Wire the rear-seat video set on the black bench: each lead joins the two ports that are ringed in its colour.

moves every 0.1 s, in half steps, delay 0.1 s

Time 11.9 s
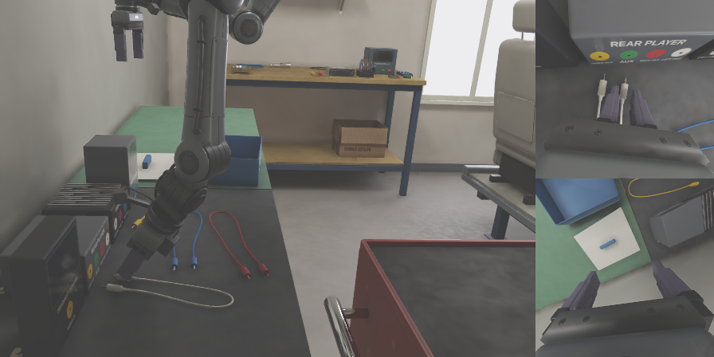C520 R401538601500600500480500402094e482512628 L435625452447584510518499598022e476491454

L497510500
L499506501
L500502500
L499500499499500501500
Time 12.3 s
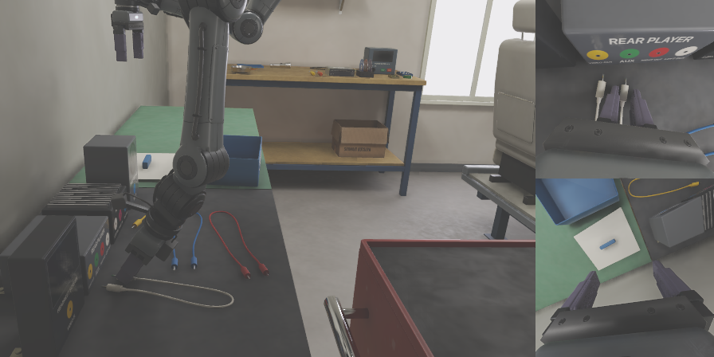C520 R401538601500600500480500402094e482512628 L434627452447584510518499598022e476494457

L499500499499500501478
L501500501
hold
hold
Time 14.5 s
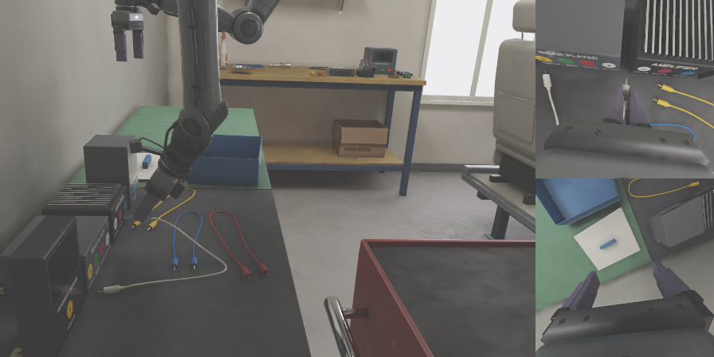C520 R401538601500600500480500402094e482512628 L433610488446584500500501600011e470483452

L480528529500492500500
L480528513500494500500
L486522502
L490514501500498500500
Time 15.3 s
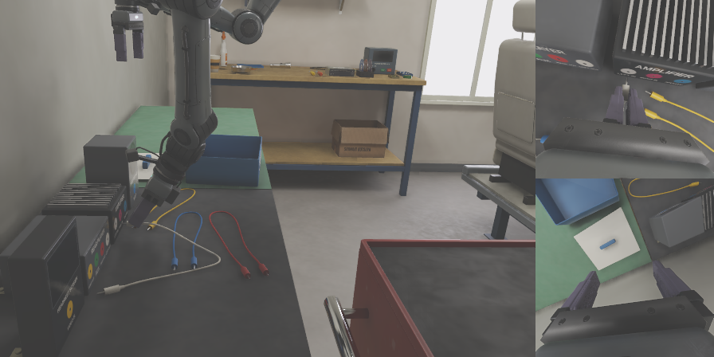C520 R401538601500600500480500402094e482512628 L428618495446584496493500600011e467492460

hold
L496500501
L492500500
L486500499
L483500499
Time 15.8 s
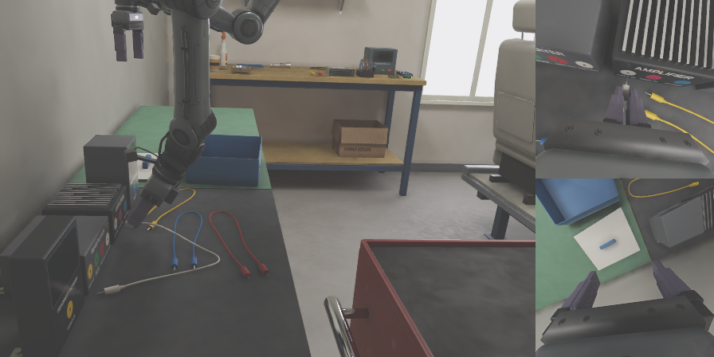C520 R401538601500600500480500402094e482512628 L427618495446584496493500600011e467492460

L480500499
L479498498
L476496498
L468492497501500504500
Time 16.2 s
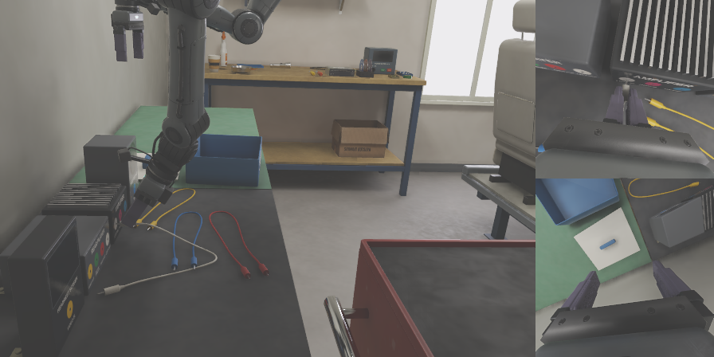C520 R401538601500600500480500402094e482512628 L424618495446584496493500600011e466491460

L462490497500498506500
L456488497500498508500
L451486496
L455488495
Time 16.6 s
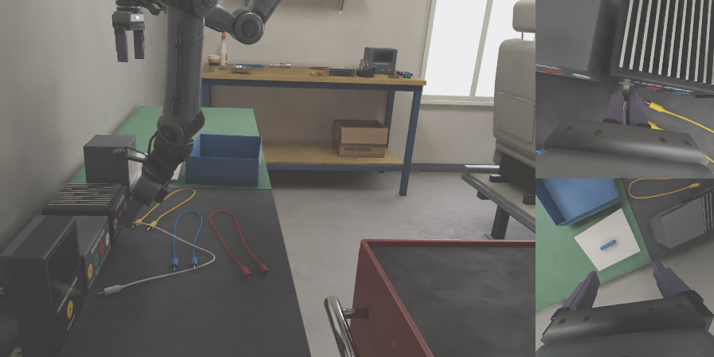C520 R402539601500600500480500402094e483512628 L421618495447585496493500600011e465491460

L453486497
hold
hold
L468490497501498510500
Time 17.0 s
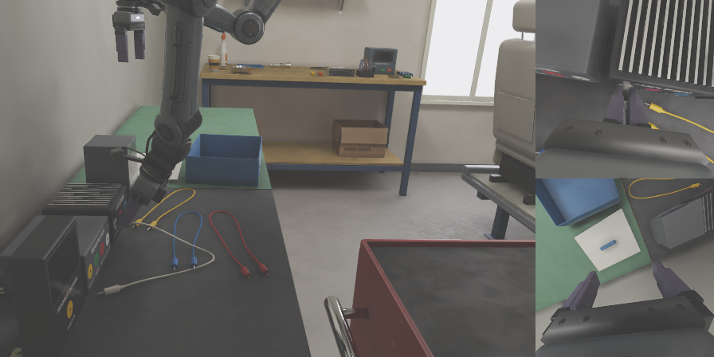C520 R402539601501600500480500402094e482512628 L421618495448585496494500600011e465490460

L479494498500498508500e495504507
L492498500500498506500
L500502500501498504515
L503502500
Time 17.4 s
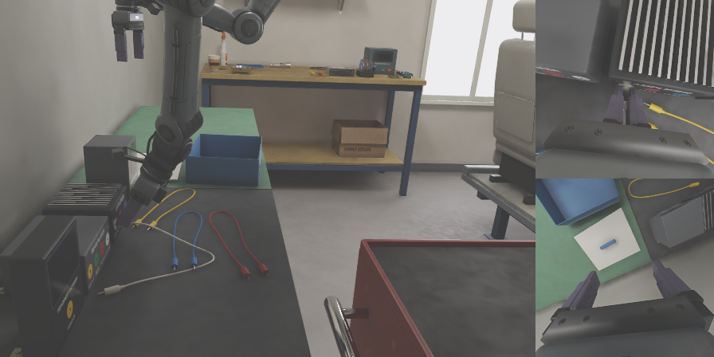C520 R401538601500600500480500402094e482512628 L421618495447585496493500600011e464491461

hold
hold
hold
hold
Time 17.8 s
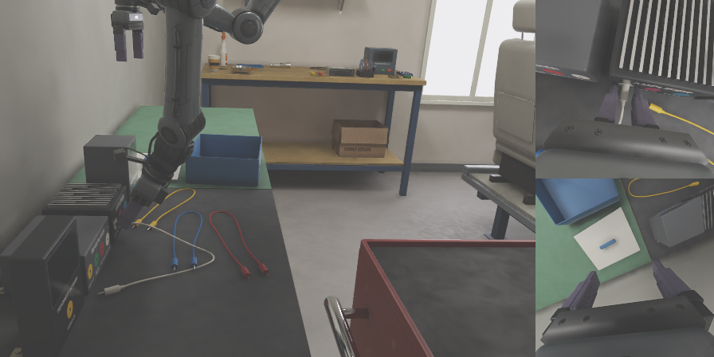C520 R401538601500600500480500402094e482512628 L422619495446584496492500600026e465491461

hold
L506492500
L511484500500496500500
L519472497500492500500
L524464491500490500500
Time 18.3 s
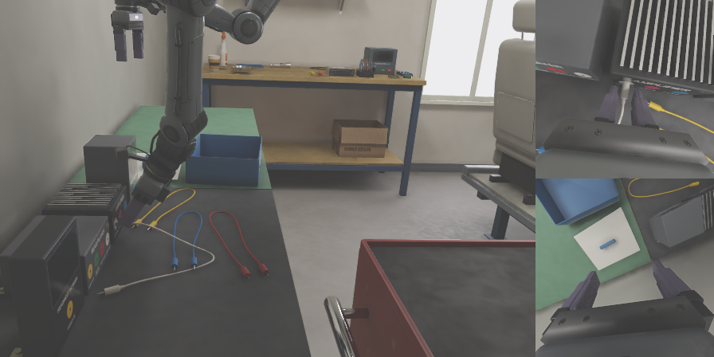C520 R401538601500600500480500402094e482512628 L423617495446584495491500600026e465490460

L527466470500484500500
L529474452500480500503
L526486430500478500500
L522496412500476500506
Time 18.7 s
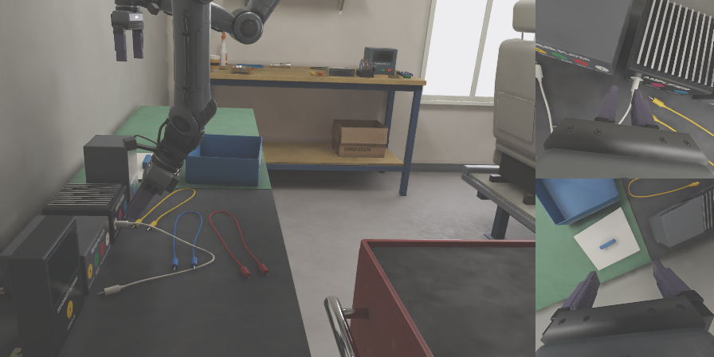C520 R401538601500600500480500402094e482512628 L429610489447584489480500598026e469485454

L521504402500474500500
L523506400500474500500
L520510400500474500500
L520514403500476500500
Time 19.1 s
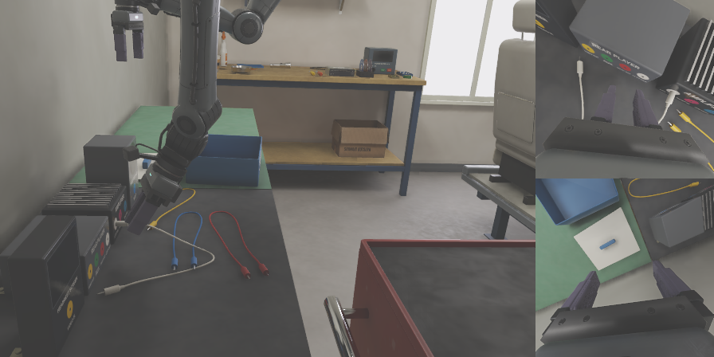C520 R401538601500600500480500402094e482512628 L434610468450584479461500592032e474481449

L519518414499478501500e504500499
L517522430499482499500
L508518452499488499500
L506512468500492500500
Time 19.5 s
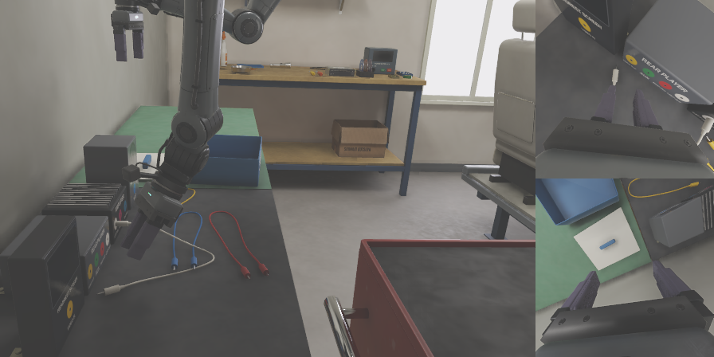C520 R401538601500600500480500402094e482512628 L438614450454584471447500585032e475480448

L505506485
hold
hold
hold
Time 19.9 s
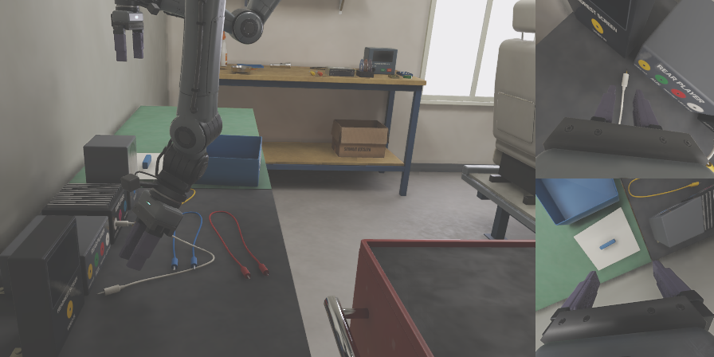C520 R401538601500600500480500402094e483512628 L439616445455584470444500583032e476481448

hold
L494504497500500500490
L489510494
L482518489
L477526486
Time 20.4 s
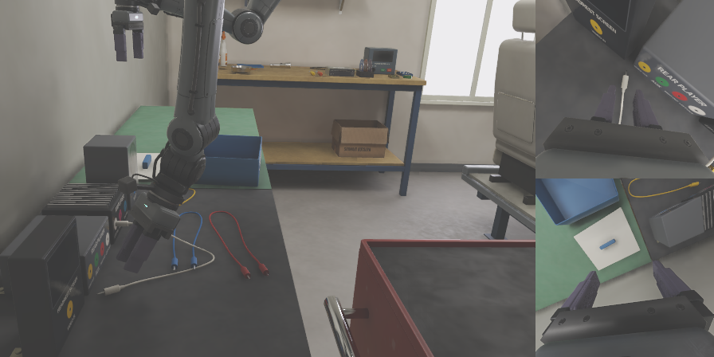C520 R401538601500600500480500402094e483512628 L437617444455584470444500583030e476482449

L478528488500502500500
L482528489
L489526491
L492522494
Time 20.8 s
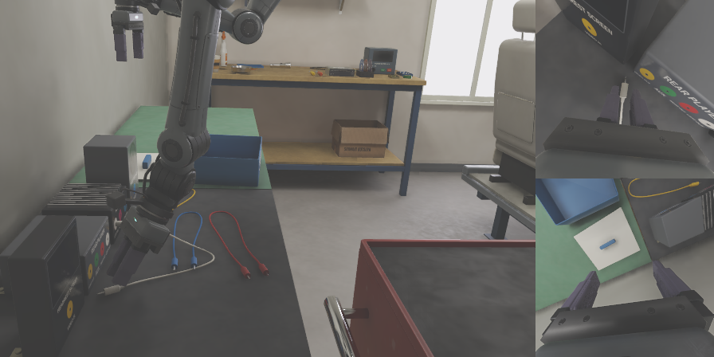C520 R401538601500600500480500402094e482512628 L433623441455584470445500583022e474488453

L494516497
L496512498
L499506499
hold
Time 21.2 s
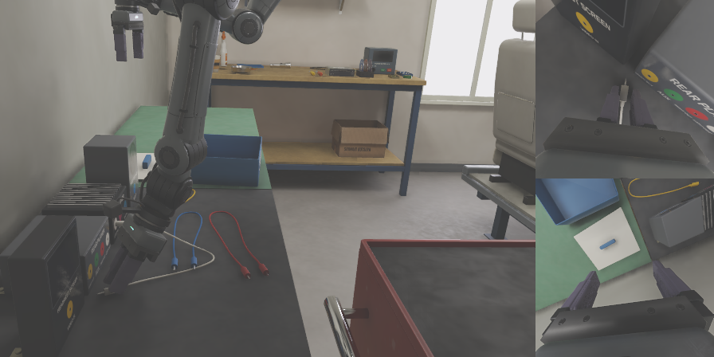C520 R401538601500600500480500402094e482512628 L431627441455584470445500583022e474492456

hold
L500500500500500500478
hold
hold
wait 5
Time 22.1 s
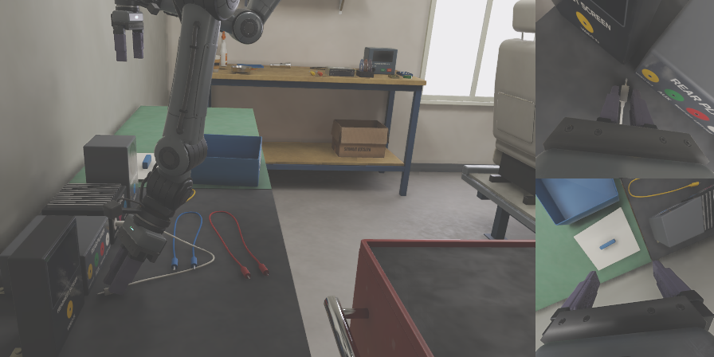C520 R401538601500600500480500402094e482512628 L431627441455584470445500583022e474492456

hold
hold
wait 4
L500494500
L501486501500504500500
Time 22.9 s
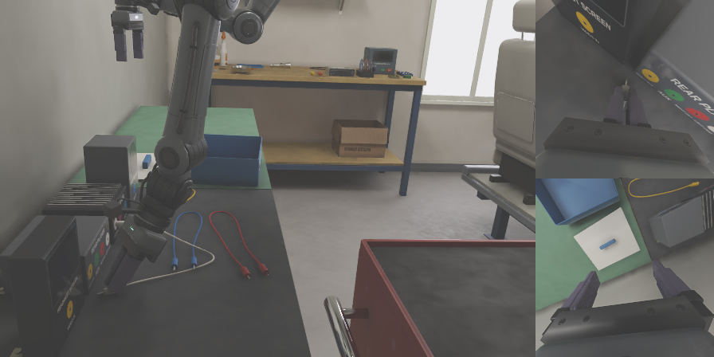C520 R401538601500600500480500402094e482512628 L431627441455584470445500583011e474492456

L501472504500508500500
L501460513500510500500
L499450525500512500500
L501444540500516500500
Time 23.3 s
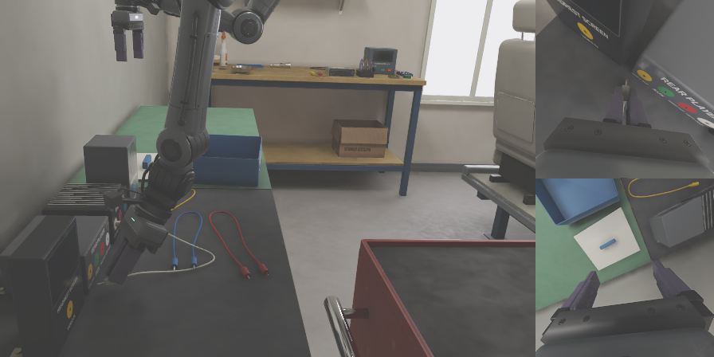C520 R401538601500600500480500402094e483512628 L432621442453584472449500586012e474486452

L503450554500520500500
L506462565500522500500
L505480577500522500500
L505494582500524500500
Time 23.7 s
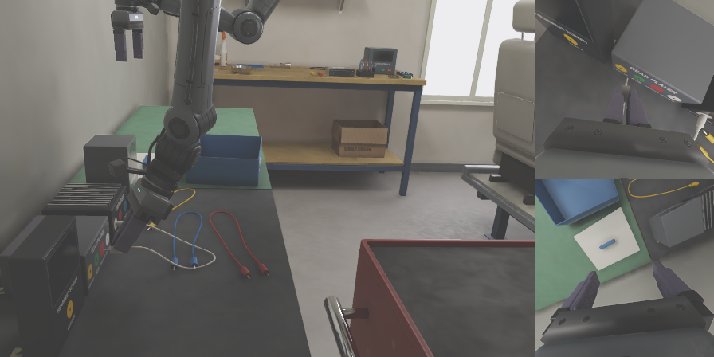C520 R401538601500600500480500402094e483512628 L433610453450584479461500592011e475478446

L505506582500526500500e484516515
L503512574500524500500
L492520559501522501500
L488526541501520501500
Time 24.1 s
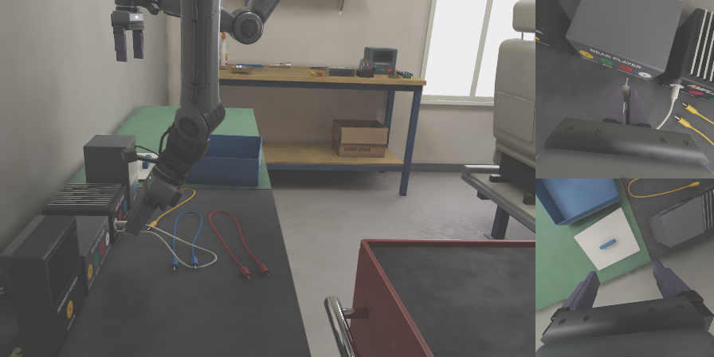C520 R401538601500600500480500402094e482512628 L433611471447584488479501598011e472480449

L485528522500516500500
L483528508501510499500
L484522501501506499500
L490512498500504500500
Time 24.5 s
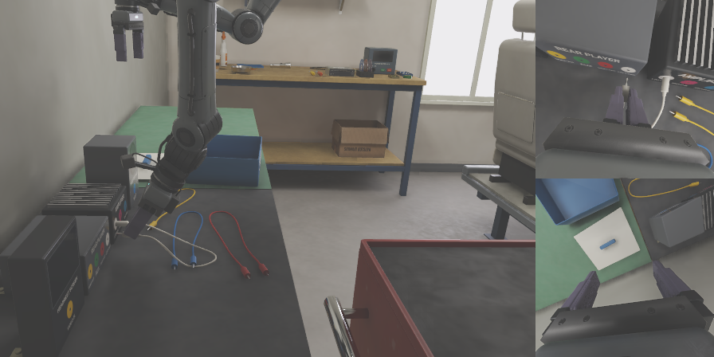C520 R401538601500600500480500402094e482512628 L430617477446584495491500600011e470486453

L494506500
hold
hold
hold
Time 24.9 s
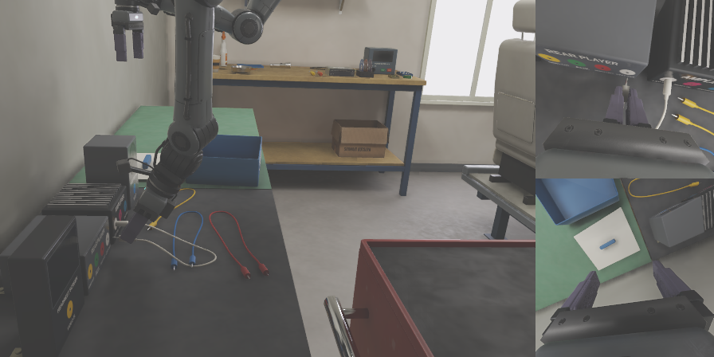C520 R401538601500600500480500402094e482512628 L429618477446584496493500600011e470487455

hold
L496498498
L492498497
L486500497
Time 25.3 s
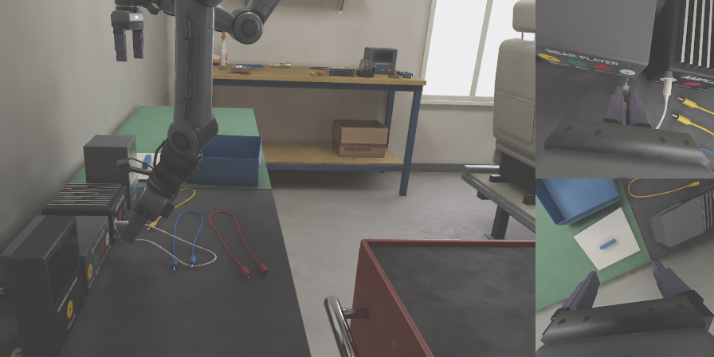C520 R401538601500600500480500402094e482512628 L428618476446584496493500600011e470487454

L482500498
L480498499
L479498498
L468494497500500503500
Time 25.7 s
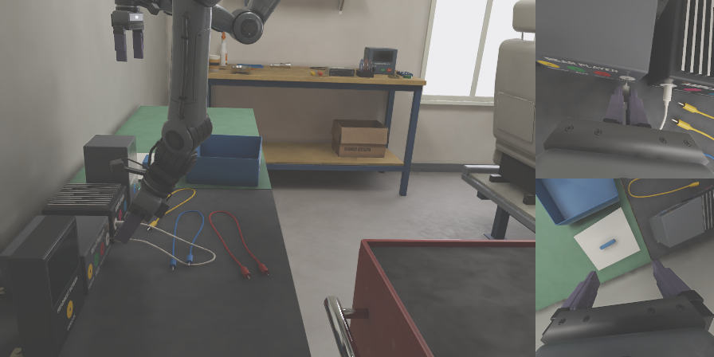C520 R401538601500600500480500402094e482512628 L426618476446584496493500600011e469487455

L459490497
L448488496500498508500
L439484496500498511500
L434482496499498514500
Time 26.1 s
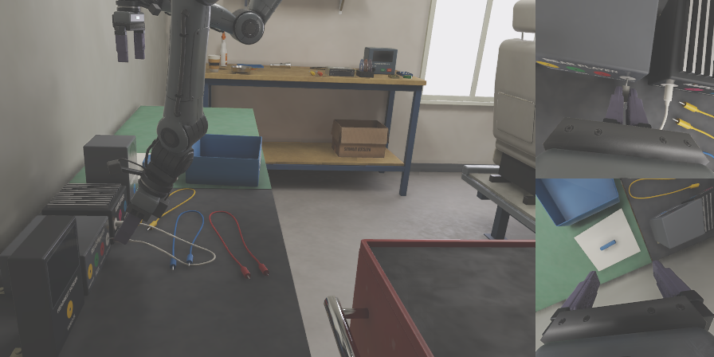C520 R402539601501600500480500402094e483512628 L426619476449586496493500600011e468486455

L434480496
L448484496
hold
hold
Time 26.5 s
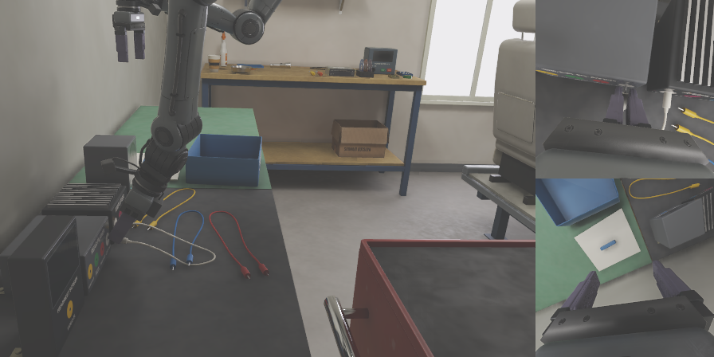C520 R402539601501600500480500402094e482512628 L423618476448586496494501600011e468486455

L465488497500498511500
L477492499501498510500
L489496500501498507500
L497498500500498506515
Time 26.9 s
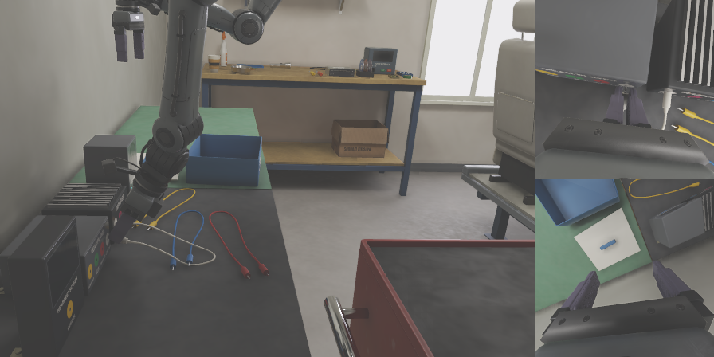C520 R402539601500600500480500402094e482512628 L423618476447585496493500600011e468486455

L497500500500500503500
L497500500
hold
hold
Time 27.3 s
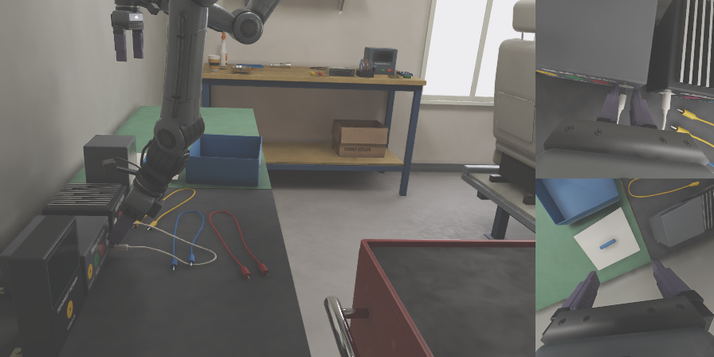C520 R401538601500600500480500402094e482512628 L422618476446584496493500600026e468487455

hold
hold
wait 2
L506504500500504500496
L510508499500508500500
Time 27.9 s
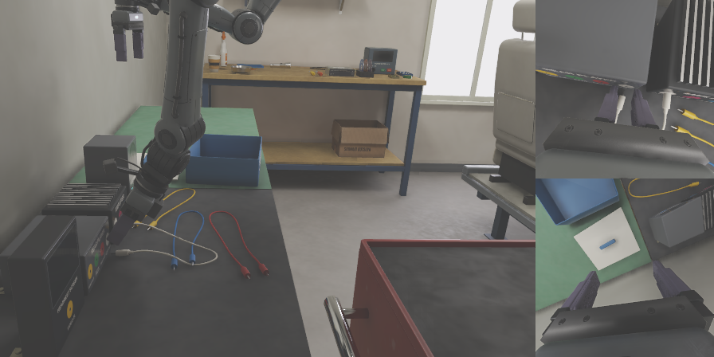C520 R401538601500600500480500402094e482512628 L422618476446584496493500600026e469487455

L516516499500512500500
L517524501500516500500
L515528502500514500500
L508528500500508500500
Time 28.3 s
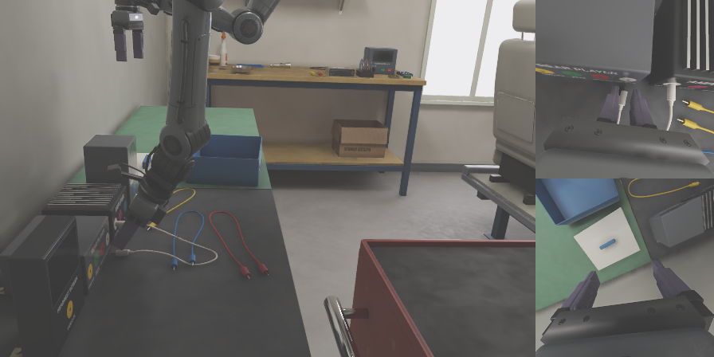C520 R401538601500600500480500402094e482512628 L425622475446584501502500600022e469489456

L504522499
L501512499
L500506500
hold
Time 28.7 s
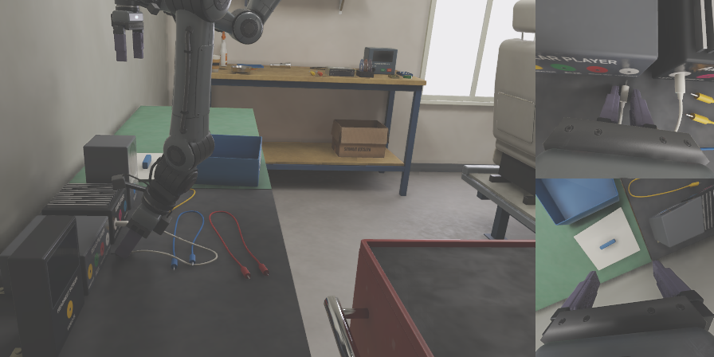C520 R401538601500600500480500402094e482512628 L427626475446584503505500600022e470493459

hold
L500500500500500500478
hold
hold
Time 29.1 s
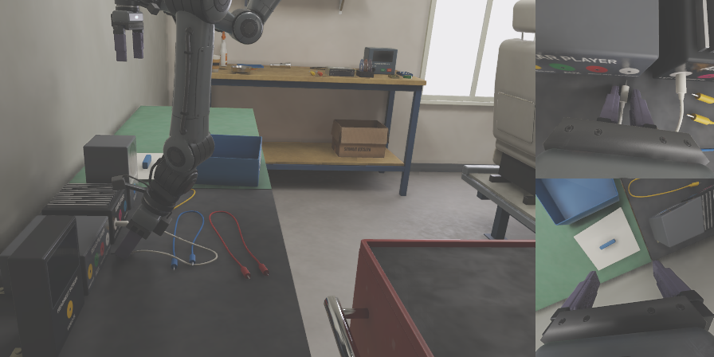C520 R401538601500600500480500402094e482512628 L426627476446584503505500600022e470494460

hold
hold
hold
hold
hold
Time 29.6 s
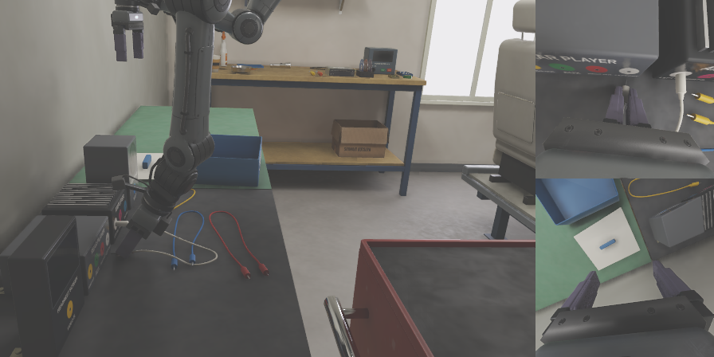C520 R401538601500600500480500402094e482512628 L426627476446584503505500600011e470494460

L501496499500500503500
L504490499500498503500
L506482500501494507500
L504476502500490511500
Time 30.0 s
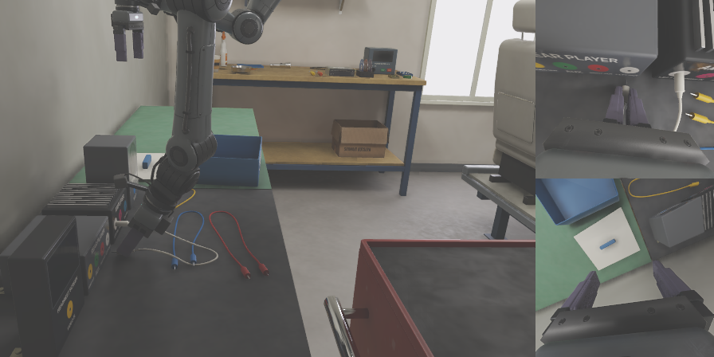C520 R401538601500600500480500402094e482512628 L427625475444583502504500600011e470493459

L506476503499486514500
L504476504499486514500
L504480502500490511500
L501488501501494507500
